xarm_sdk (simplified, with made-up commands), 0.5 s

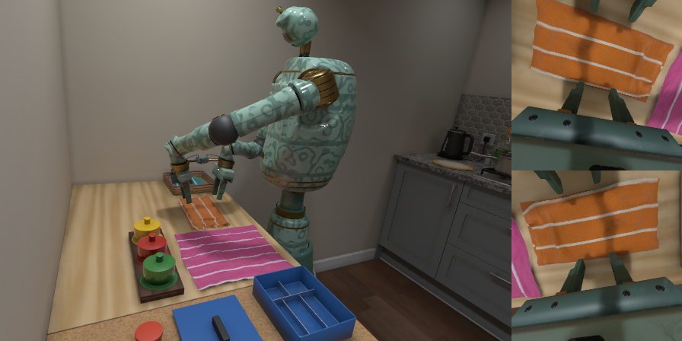R 315 -23 70, 19 7 -98, 36 -93 1, 45. L 434 24 67, -21 -8 -98, -36 93 0, 46. Base. Camera 352 1169 537, -15 -95 -28, -99 13 10
right.set_servo_cartesian([314.9, -23.2, 69.6, 179.5, -11.8, 21.2])
right.set_gripper_position(347)
left.set_servo_cartesian([433.5, 24.1, 67.2, 180.0, -12.8, -159.1])
left.set_gripper_position(352)
base.move(0.0, 0.0, 0.0)

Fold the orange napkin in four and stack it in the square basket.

right.set_servo_cartesian([311.3, -21.1, 65.2, 179.6, -12.2, 19.4])
left.set_servo_cartesian([434.4, 20.6, 63.6, 180.5, -12.9, -161.2])
